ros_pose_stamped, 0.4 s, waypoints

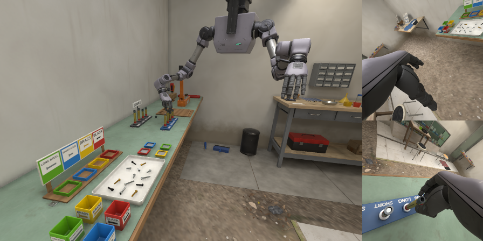R 394 -358 121, 0 -1 -100, 37 93 -1, 25, tips 15 27 125, 22 66 126, 5 67 125, -11 40 66, -27 38 59. L 592 425 353, 0 0 -100, -100 0 0, 96, tips 15 12 123, 26 -105 124, 5 -106 125, -16 -106 122, -40 -102 103. Base. Camera 1463 430 464, -81 -50 -31, -53 85 2
right_pose: {position: {x: 0.3939, y: -0.3581, z: 0.1210}, orientation: {x: 0.190, y: 0.982, z: -0.006, w: 0.002}}
right_gripper: {position: 0.0247}
right_thumb: {thumb_x: 0.0151, thumb_y: 0.0268, thumb_z: 0.1245}
right_index: {index_x: 0.0222, index_y: 0.0665, index_z: 0.1258}
right_middle: {middle_x: 0.0050, middle_y: 0.0666, middle_z: 0.1248}
right_ring: {ring_x: -0.0113, ring_y: 0.0401, ring_z: 0.0659}
right_little: {little_x: -0.0271, little_y: 0.0378, little_z: 0.0594}
left_pose: {position: {x: 0.5923, y: 0.4246, z: 0.3531}, orientation: {x: -0.707, y: 0.707, z: 0.000, w: 0.000}}
left_gripper: {position: 0.0960}
left_thumb: {thumb_x: 0.0150, thumb_y: 0.0120, thumb_z: 0.1231}
left_index: {index_x: 0.0259, index_y: -0.1054, index_z: 0.1244}
left_middle: {middle_x: 0.0050, middle_y: -0.1062, middle_z: 0.1253}
left_ring: {ring_x: -0.0161, ring_y: -0.1063, ring_z: 0.1217}
left_little: {little_x: -0.0397, little_y: -0.1020, little_z: 0.1032}
base: {forward: 0.0000, left: 0.0000, turn_left: 0.000}

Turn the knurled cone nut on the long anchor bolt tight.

right_pose: {position: {x: 0.3959, y: -0.3575, z: 0.1227}, orientation: {x: -0.248, y: 0.969, z: 0.002, w: 0.000}}
right_gripper: {position: 0.0249}
right_thumb: {thumb_x: 0.0143, thumb_y: 0.0262, thumb_z: 0.1243}
right_index: {index_x: 0.0218, index_y: 0.0666, index_z: 0.1259}
right_little: {little_x: -0.0272, little_y: 0.0380, little_z: 0.0591}
left_pose: {position: {x: 0.5923, y: 0.4249, z: 0.3533}, orientation: {x: -0.707, y: 0.707, z: 0.000, w: 0.000}}
left_thumb: {thumb_x: 0.0150, thumb_y: 0.0119, thumb_z: 0.1231}
